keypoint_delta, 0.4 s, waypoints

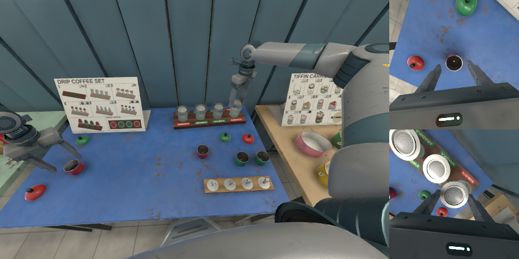R 239 454 603, 0 100 -1, 79 1 61, 86. L -553 515 261, 0 100 0, 73 0 68, 82. Base. Head -13 49. Camera 596, 0 75 66, 100 0 0

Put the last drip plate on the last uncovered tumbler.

R516506521506501506494499498 L499500500501501499501501500 B500500500
